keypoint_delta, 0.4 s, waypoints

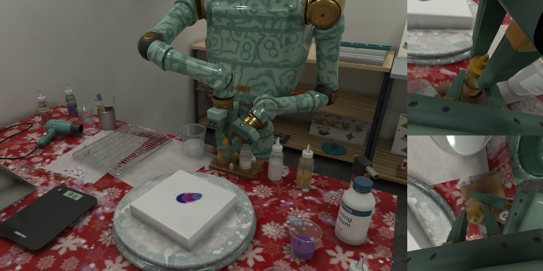R 54 514 931, 0 100 0, 61 0 79, 29. L 55 561 931, -70 58 -40, -50 0 87, 36. Base. Camera 623, -1 47 88, 100 2 0

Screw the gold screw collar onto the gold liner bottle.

R500500499490500488510500510 L499500503494500507510500485 B500500500
